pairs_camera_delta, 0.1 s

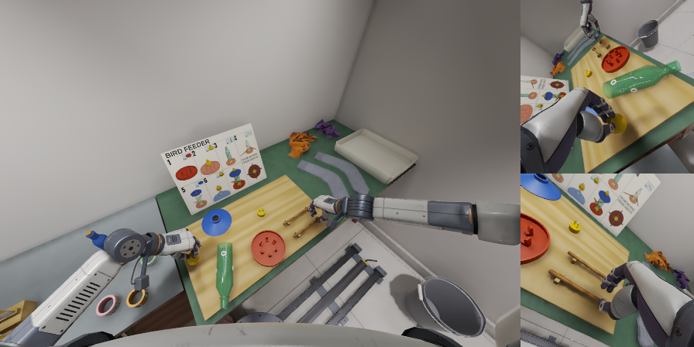R 237 179 725, 0 68 73, -55 -61 57, 20, tips 15 29 124, 24 64 125, 6 64 125, -10 40 66, -22 39 59. L -244 284 608, -1 68 74, -88 35 -33, 5, tips 15 -36 124, 24 -57 126, 6 -56 125, -10 -41 58, -22 -40 53. Base. Head -1 47. Camera 731, 0 -68 -73

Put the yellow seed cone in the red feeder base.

R: position x=+0 y=+0 z=+0 grip=-1 thumb thumb_x=+0 thumb_y=+0 thumb_z=+0 index index_x=+0 index_y=+0 index_z=+0 middle middle_x=+0 middle_y=+0 middle_z=+0 ring ring_x=+0 ring_y=+0 ring_z=+0 little little_x=+0 little_y=+0 little_z=+0 | L: position x=+18 y=-21 z=-18 rotation rx=+0.0 ry=+2.0 rz=+2.2 grip=-5 thumb thumb_x=+1 thumb_y=-9 thumb_z=-3 index index_x=-1 index_y=+6 index_z=-2 middle middle_x=+0 middle_y=+3 middle_z=-2 ring ring_x=+0 ring_y=-1 ring_z=-2 little little_x=+0 little_y=-1 little_z=-1 | base forward=+0 left=+0 turn_left=+0.0 | head pan=+0.1 tilt=+0.0
